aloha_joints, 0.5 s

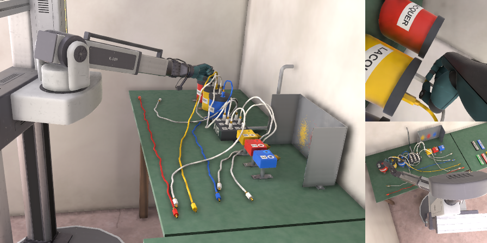R joints -62 74 187 -96 -30 23, 548 658 945, 96 -10 -25, 10 99 1, 0, tips 17 39 103, 19 57 103, 6 34 82, -8 30 74, -18 31 66. Torso joints 696. Base. Camera 611 -1306 1518, -10 92 -38, 99 13 5
[-1.084, 1.285, 0.187, -1.681, -0.519, 0.399, 0.00, 0.017, 0.039, 0.103, 0.019, 0.057, 0.103, 0.006, 0.034, 0.082, -0.008, 0.030, 0.074, -0.018, 0.031, 0.066, 0.696, 0.000, 0.000, 0.000]

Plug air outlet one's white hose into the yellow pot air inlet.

[-1.135, 1.289, 0.172, -1.659, -0.567, 0.386, 0.09, 0.018, 0.028, 0.104, 0.017, 0.068, 0.105, 0.007, 0.036, 0.087, -0.008, 0.031, 0.078, -0.018, 0.032, 0.070, 0.696, 0.000, 0.000, 0.000]
